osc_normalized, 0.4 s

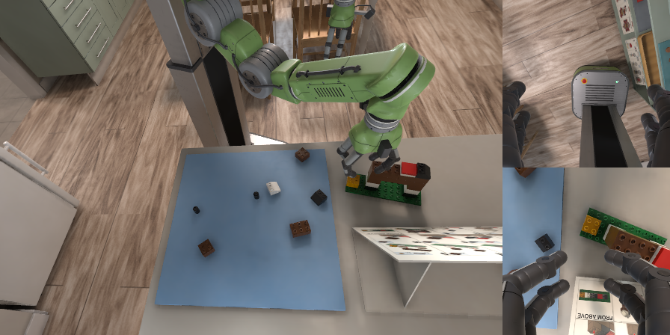R 551 -343 1014, -1 2 -100, 86 51 0, 40, tips 19 -28 147, 18 28 147, -18 28 147, -18 -28 147. L 370 118 987, 0 0 -100, 0 -100 0, 126, tips 18 74 147, 18 -74 147, -18 -74 147, -18 74 147. Base. Camera 526 -744 1565, -33 46 -83, 90 42 -13

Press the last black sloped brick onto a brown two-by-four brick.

[-0.121, -0.057, -0.048, -0.016, 0.001, -0.446, 0.37, 0.000, 0.000, 0.000, 0.000, 0.000, 0.000, 0.000, 0.000, 0.000, 0.000, 0.000, 0.000, 0.000, 0.000, 0.000, 0.000, 0.000, 0.000, -1.00, 0.000, 0.000, 0.000, 0.000, 0.000, 0.000, 0.000, 0.000, 0.000, 0.000, 0.000, 0.000, 0.000, 0.000, 0.000]
